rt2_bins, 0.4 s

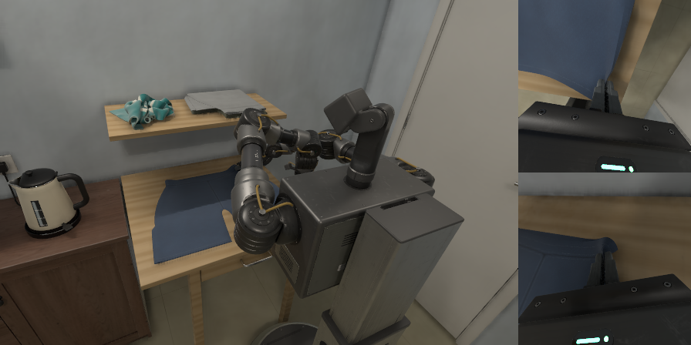R 775 35 854, 67 31 -67, 42 -91 0, 4. L 397 -92 887, 1 0 -100, 3 -100 0, 3. Base. Camera -365 487 1623, 75 -38 -54, -41 -91 7

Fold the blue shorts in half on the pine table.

0 128 140 149 136 113 139 250 128 152 172 128 128 128 250 128 128 128
